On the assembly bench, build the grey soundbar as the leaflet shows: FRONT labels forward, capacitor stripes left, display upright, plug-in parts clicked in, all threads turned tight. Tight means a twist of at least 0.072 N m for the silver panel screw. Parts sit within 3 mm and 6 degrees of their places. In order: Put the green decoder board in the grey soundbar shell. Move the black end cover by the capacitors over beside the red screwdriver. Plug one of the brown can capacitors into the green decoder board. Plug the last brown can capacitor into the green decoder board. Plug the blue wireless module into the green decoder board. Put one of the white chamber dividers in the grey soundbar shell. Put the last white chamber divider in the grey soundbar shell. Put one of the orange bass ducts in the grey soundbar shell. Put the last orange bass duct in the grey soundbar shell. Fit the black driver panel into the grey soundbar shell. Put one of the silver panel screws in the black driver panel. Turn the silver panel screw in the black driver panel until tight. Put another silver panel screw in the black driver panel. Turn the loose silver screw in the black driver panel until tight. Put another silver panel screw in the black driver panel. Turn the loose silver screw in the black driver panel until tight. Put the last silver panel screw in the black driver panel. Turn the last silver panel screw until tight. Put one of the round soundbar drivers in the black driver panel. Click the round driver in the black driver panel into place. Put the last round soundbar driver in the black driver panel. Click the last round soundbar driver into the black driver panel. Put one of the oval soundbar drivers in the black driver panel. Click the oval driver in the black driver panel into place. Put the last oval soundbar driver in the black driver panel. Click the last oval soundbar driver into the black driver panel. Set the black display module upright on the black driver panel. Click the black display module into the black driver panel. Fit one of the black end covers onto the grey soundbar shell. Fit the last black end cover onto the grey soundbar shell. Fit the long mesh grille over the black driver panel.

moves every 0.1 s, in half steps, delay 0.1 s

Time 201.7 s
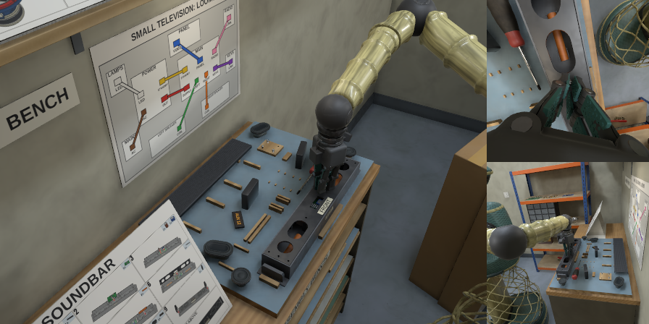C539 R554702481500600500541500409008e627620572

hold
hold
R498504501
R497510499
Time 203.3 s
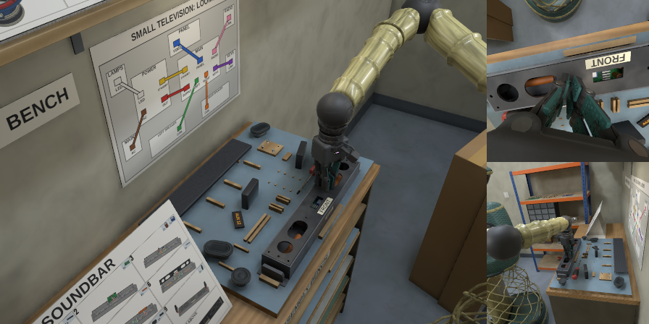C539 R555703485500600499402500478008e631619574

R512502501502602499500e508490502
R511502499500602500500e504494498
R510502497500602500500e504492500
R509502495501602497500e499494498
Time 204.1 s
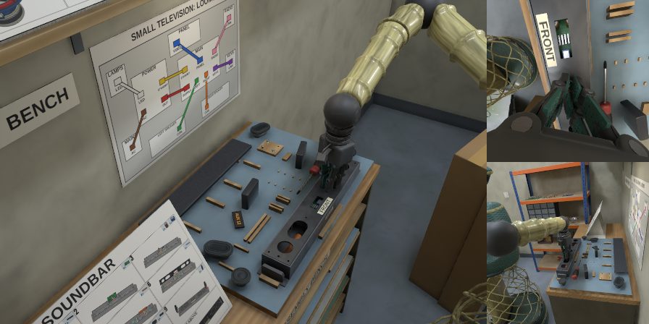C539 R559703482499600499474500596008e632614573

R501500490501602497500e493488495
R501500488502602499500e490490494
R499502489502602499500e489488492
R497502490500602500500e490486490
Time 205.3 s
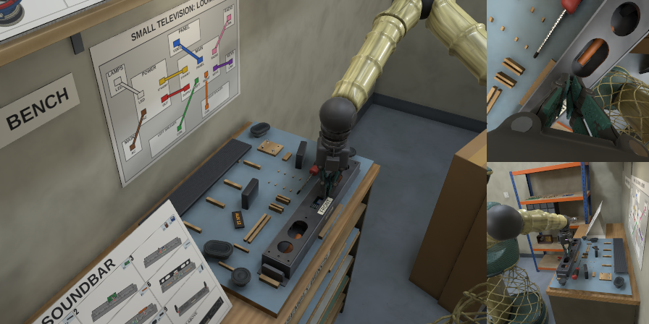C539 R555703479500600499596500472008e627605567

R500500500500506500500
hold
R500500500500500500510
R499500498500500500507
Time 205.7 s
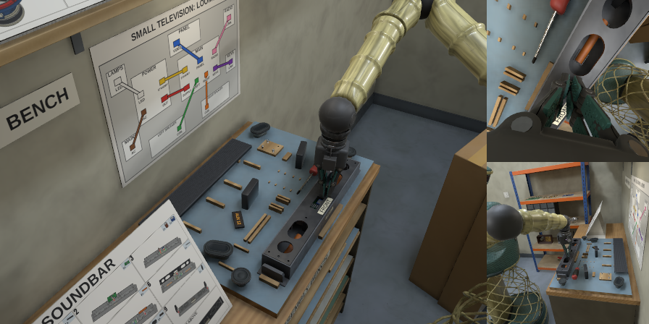C539 R555703479500600499595500469017e627606567

hold
hold
hold
R504500500500468500500
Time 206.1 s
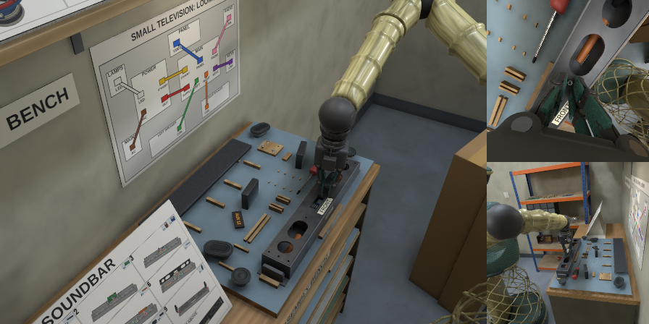C539 R555703479500600500595500469015e626605567

R509500500500424500500
R511500499500400500500
R509500500500398500500e509518513
R510500501498398501500e511522512
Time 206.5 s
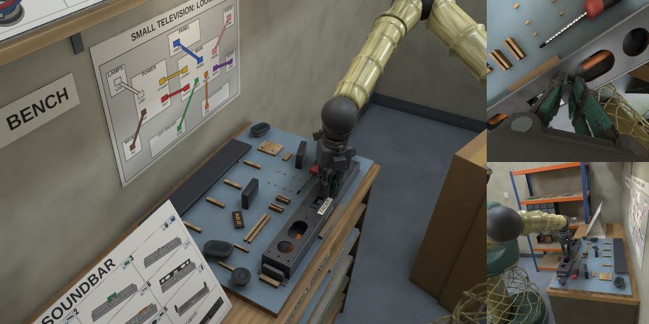C539 R557703479500600500591500541015e628608569

R509500504498396501500e514518513
R508500507500396500500e510516510
R507500508500398500500e510516510
R504500507500398500500e510516510
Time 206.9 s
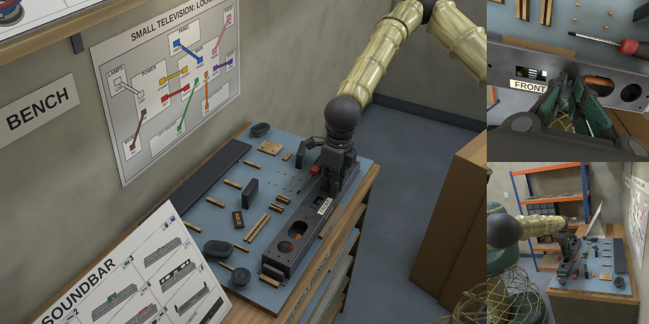C539 R559703480500600500546501589015e630611571

R502500508500398500500
R500500509500398500500
R499500510500398500500
R496500509500398500500
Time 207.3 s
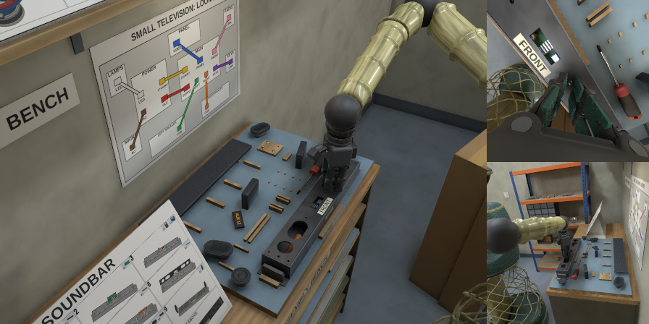C539 R559703483500600500462500592015e632614573

R495500507500398500500e504516507
R492500507500398500500e501518506
R492500507500398500500
R491500505500396500500
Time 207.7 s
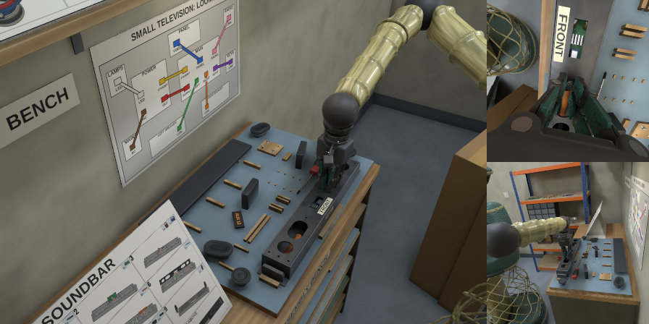C539 R557703485500600500409500541015e633617574

R491500500500396500500
R490498499500398500500
R489498497500398500500e495512503
R489500497498398501500
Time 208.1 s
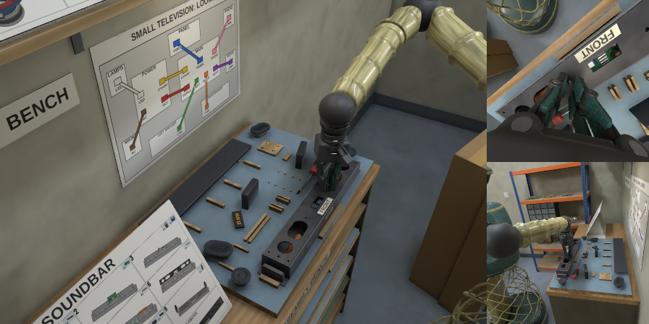C539 R555703484500600500403500475015e631618574

R491502496500398500500
R492500493500396500500
R493500488500396500500
R496500488500394500500e490508499
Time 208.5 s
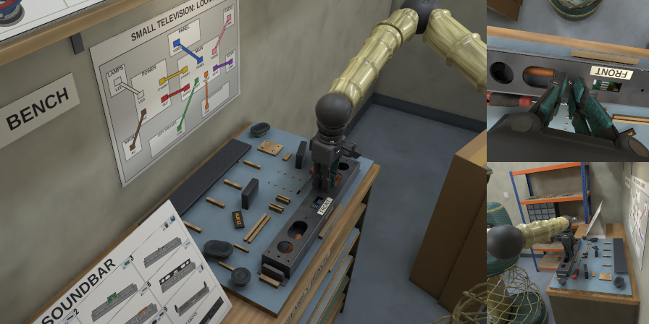C539 R554703483500600500448500414015e629619573

R499500489500394500500e490512499
R499500489500394500500e494508501
R500500487498394501500e492506498
R502500487498392501500e495508498
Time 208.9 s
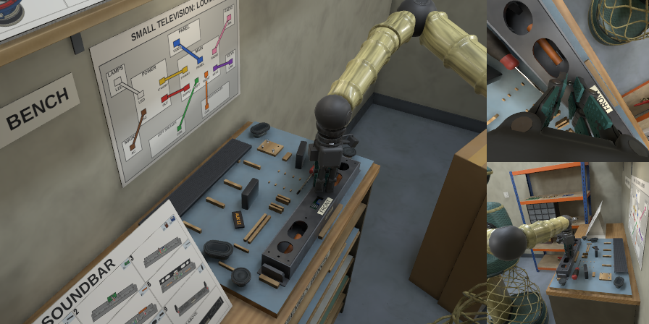C539 R553703481500600500525500403015e627621573

R504500491500404500485e496508500
R504500495500446500500
R501500497500482500500
hold
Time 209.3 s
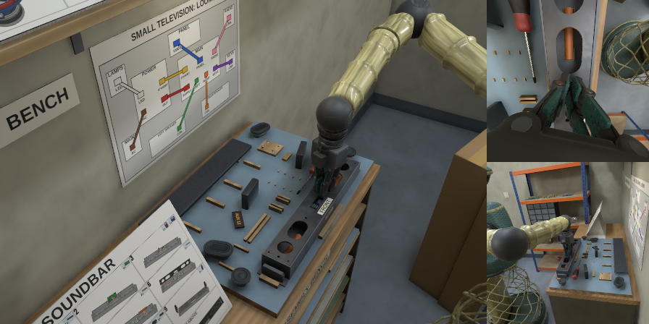C539 R554703480500600500565500424008e627622573

R500500500500514500500
R497500504500554500500
R497500506500590500500
R498500508500606500500
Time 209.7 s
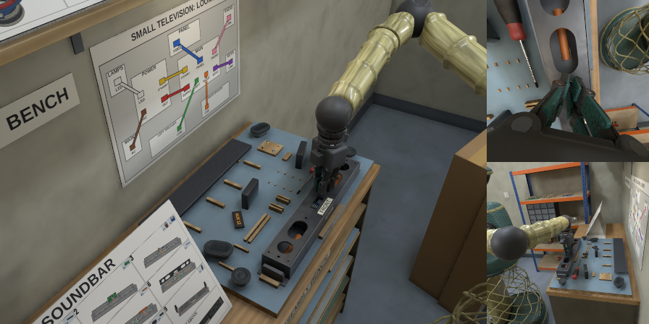C539 R553703481500600499524499403008e627621573

R499500510502608499500e506498503
R501500511502608499500
R503500510500606500500
R505500509500606500500
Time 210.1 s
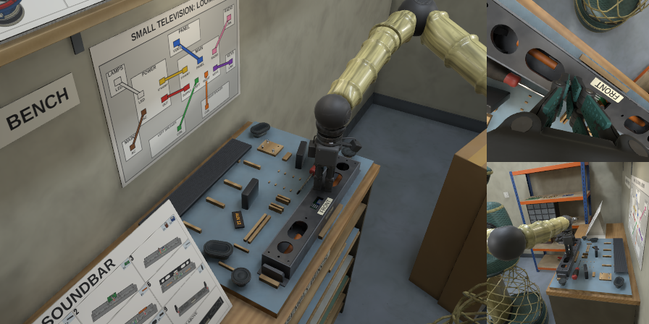C539 R554703483500600499446499416007e629620573

R507500508502604499500e508496502
R507500505502602499500e509498504
R509500504502602499500e508496502
R510500501500602500500
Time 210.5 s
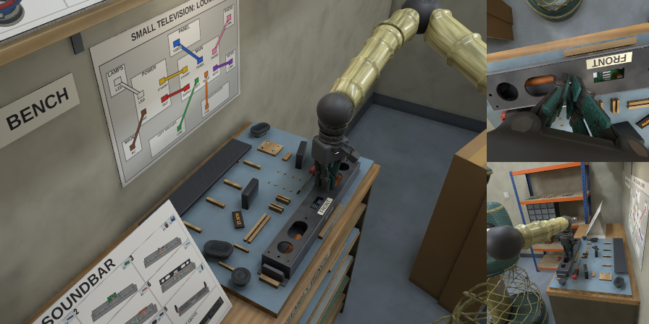C539 R555703484500600500406499467007e631619574

R510500501500604500500
R511500499501604497500
R510500497501602497500e503494501
R509500495500602500500e502496499
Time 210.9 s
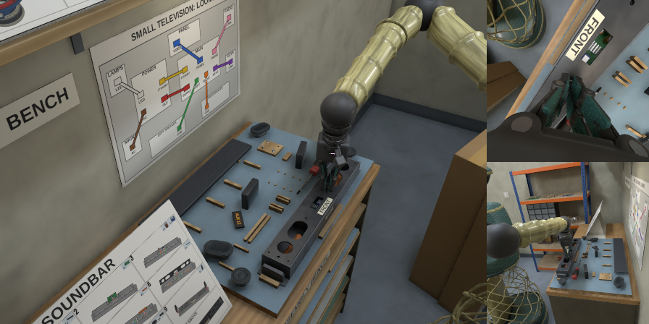C539 R557703484500600500409500542008e633617574

R508500493500602500500e502492499
R507500492500602500500e497490495
R506500490500604500500e498490496
R503500489499604498500e491490491
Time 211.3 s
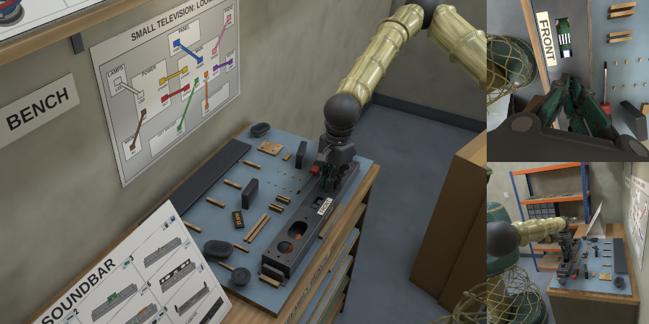C539 R559703482499600500473500596008e632615573

R501500490499602498500e490486490
R499500489500602500500e491486491
R499500489500604500500e490488490
R495500491500604500500e490488490
